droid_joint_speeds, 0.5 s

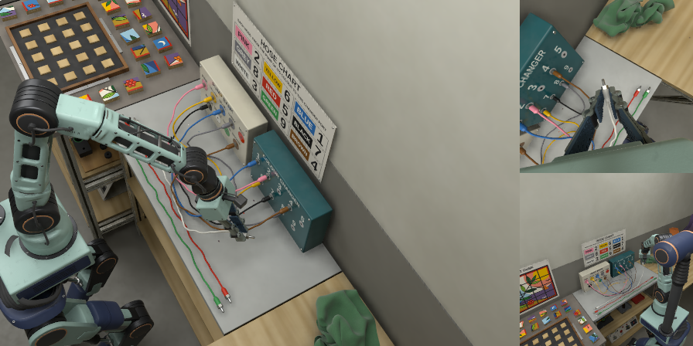R joints 14 10 -21 117 -7 30 20, 437 -303 188, 27 -32 -91, -75 -66 1, 14. Torso joints 316. Base. Camera -12 -875 1543, 37 42 -83, 81 -58 6

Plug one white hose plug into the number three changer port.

[0.23, 0.25, 0.48, -0.31, 0.51, 0.05, -1.10, 1.00, 0.000, 0.000, 0.000, 0.000]
